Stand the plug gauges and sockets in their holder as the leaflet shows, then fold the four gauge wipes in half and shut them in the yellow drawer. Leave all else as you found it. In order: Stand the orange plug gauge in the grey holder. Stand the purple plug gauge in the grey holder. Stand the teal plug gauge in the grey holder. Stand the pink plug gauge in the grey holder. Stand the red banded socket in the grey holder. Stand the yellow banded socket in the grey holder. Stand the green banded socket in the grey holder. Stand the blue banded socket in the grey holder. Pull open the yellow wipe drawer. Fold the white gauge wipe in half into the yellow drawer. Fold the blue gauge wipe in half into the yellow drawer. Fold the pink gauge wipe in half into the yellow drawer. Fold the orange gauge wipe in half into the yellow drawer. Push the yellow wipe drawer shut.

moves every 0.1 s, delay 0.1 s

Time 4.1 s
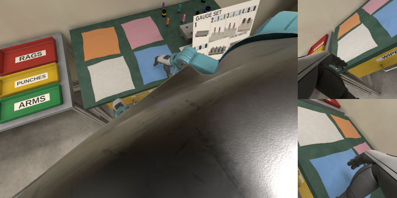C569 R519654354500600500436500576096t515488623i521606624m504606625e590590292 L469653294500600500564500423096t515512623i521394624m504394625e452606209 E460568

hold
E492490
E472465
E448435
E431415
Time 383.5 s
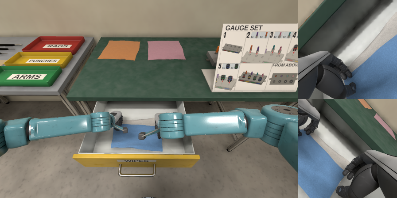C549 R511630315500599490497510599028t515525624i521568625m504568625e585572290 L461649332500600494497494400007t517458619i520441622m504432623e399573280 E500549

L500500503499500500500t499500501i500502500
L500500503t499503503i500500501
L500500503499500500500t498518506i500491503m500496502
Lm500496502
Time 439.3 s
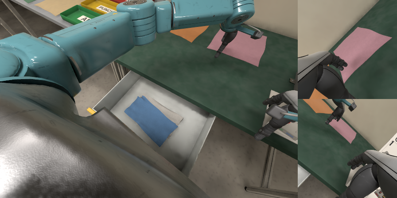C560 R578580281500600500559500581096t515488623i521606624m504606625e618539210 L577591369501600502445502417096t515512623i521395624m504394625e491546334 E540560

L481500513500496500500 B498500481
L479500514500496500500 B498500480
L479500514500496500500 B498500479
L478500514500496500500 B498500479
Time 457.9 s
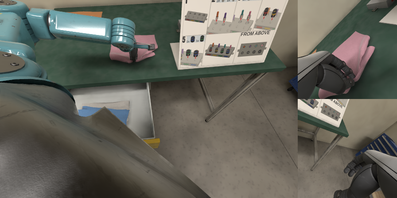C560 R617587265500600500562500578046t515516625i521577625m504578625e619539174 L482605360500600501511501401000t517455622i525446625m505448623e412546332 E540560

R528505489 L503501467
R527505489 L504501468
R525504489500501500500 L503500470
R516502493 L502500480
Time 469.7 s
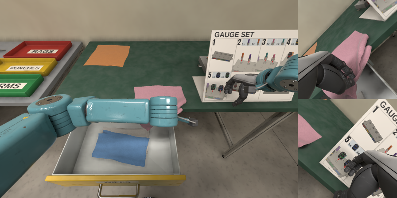C549 R582593334500600500499500600050t515514624i521579625m504579625e631543255 L512610319500600500501500400000t517455622i525446625m505448623e439569296 E500549

hold
hold
hold
hold
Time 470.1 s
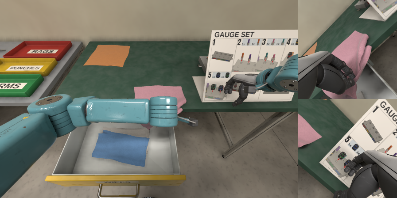C549 R582593334500600500499500600050t515514624i521579625m504579625e631543255 L512610319500600500501500400000t517455622i525446625m505448623e439569296 E500549

hold
hold
hold
R483502502500499500500t500502500i500499500 L500501498
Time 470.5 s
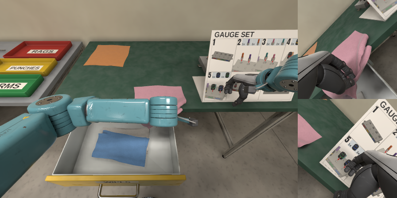C549 R582593334500600500499500600050t515514624i521579625m504579625e631543255 L512610319500600500501500400000t517455622i525446625m505448623e439569296 E500549

R465503504t500503500 L500501496
R455504506500498500500t500507499i500496500m500498500 L500501496
R456504506t500501500i500499500m500500501 L500501496
R457504505501498500500t500504500i500497500m500498500 L501501495
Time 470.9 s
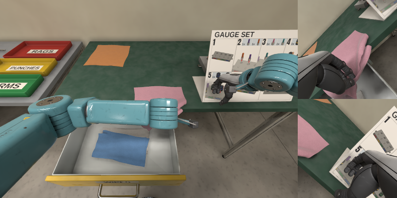C549 R566594336500600500497500600044t516519624i521577625m504578625e625546267 L512610318500600500501500400000t517455622i525446625m505448623e439570295 E500549

R459504506t500497500i500501500m500499500 L500501496
R466506512e478505528 L500501497
R473509519500499500500 L500502497
R478509522 L500503497
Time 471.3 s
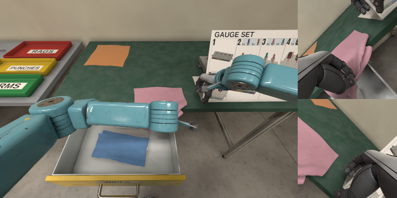C549 R551597341501600500496500600046t515516624i521577625m504577625e616549278 L512611316500600500501500400000t517455622i525446625m505448623e440571295 E500549

R479510522500499501500 L500503498
R478509522 L500503498
R478510522 L500503498
R479510522501499500500 L500503497
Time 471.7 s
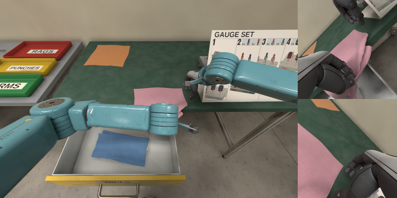C549 R542601350500600500495500600047t515516624i521578625m504577625e606552286 L512612315500600500501500400000t517455622i525446625m505448623e440571295 E500549

R480509521 L500503497
R487505513
R495502504500500500500
R500500500
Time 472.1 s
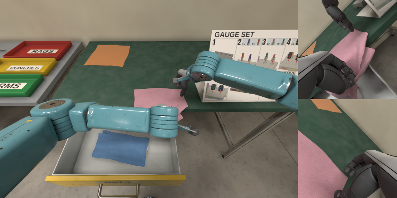C549 R536603356500600500494500600047t515516624i521578625m504577625e600553290 L512613315500600500501500400000t517455622i525446625m505448623e440572294 E500549

hold
hold
hold
hold
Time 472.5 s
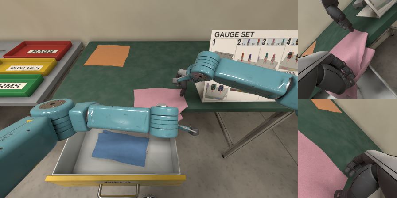C549 R536603356500600500494500600047t515516624i521578625m504577625e600553290 L512613315500600500501500400000t517455622i525446625m505448623e440572294 E500549

R501500500
hold
hold
hold
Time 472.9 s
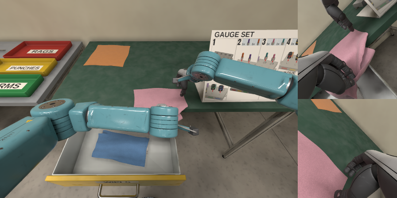C549 R537603356500600500494500600047t515516624i521578625m504577625e600553290 L512613315500600500501500400000t517455622i525446625m505448623e440572294 E500549

hold
R500507501
R499513501500501500500
R499515501e497504501
R499514501500501500500
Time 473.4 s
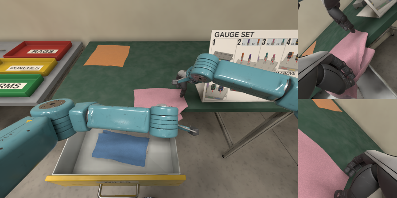C549 R537607356500600500495500600047t515516624i521578625m504577625e599555290 L512613315500600500501500400000t517455622i525446625m505448623e439572294 E500549

R499510501
R499507500
R500505500
R500504500
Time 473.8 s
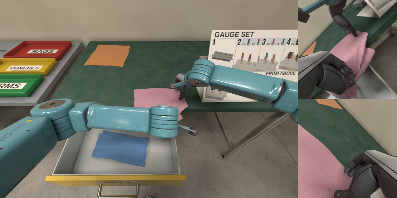C549 R536611356500600500495500600047t515516624i521578625m504577625e599556290 L512613315500600500501500400000t517455622i525446625m505448623e440572294 E500549

R500503500
hold
hold
Rt500501501 Lt501481491i495514494m500503499
Ri501500501 Lt500493497i496506497m500498500
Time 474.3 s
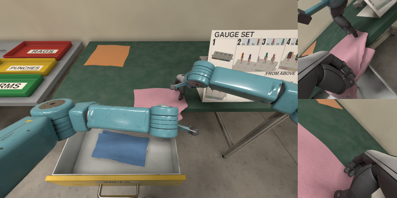C549 R536611357500600501495499600047t515516624i521577625m504577625e598556291 L512613315500600500501500400000t517455622i524446625m505448623e440572295 E500549

Rm500501501 Lt499508501i497497500m499492502
Lt499514502i498493500m499490502
Lt500515502i498492500m500491502
Lt500509502i499494501m500496501
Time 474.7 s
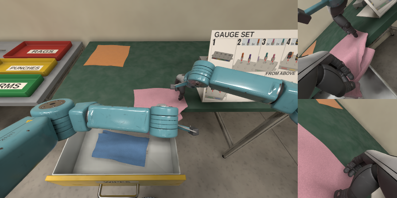C549 R536611357500600500495500600046t515516625i521577626m504577625e598556291 L512613315500600500501500400013t515466624i521439625m504438625e440572295 E500549

Lt500503500i500498500
Ri500500499m499501500 Lm500501500
Rt499501499 Lt500504500i500495500m500495500
L500499500t500506500i500493500m500494500
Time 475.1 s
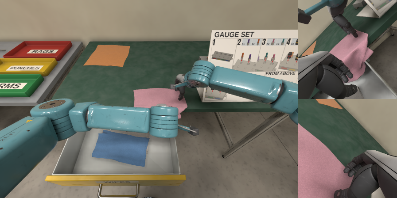C549 R536611357500600500495500600046t515516625i521577625m504577625e598556291 L512613315500600500501500400019t515470624i521436625m504436625e440572295 E500549

L499496499i500495500
Rt500501500m500501501 L497492498t500506500i500495500m500494500
L492485501m500496500
L484477508t500508500i500492500m500492500e485483507
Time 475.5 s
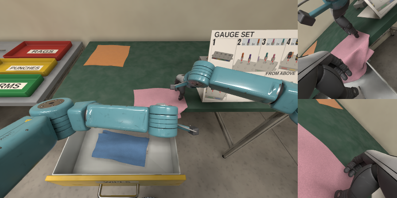C549 R536611357500600501495499600046t515516624i521577625m504577625e598556291 L511609314500600500501500400034t515477624i521429625m504429625e438571295 E500549

L483478511e483479508
L491488506
Rt501501500 L498497501
Rm501501501
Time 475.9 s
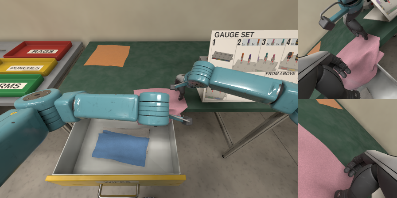C549 R536611357500600501495499600046t515516624i521577625m504577625e598556291 L506603317500600500501500400046t515483624i521423625m504423625e434566297 E500549

hold
hold
hold
Rm500502500
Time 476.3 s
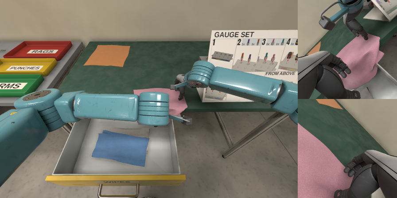C549 R536611357500600501495499600046t515516624i521577625m504577625e598556291 L506603317500600500501500400046t515483624i521423625m504423625e434566297 E500549

hold
hold
Rm500502501
hold
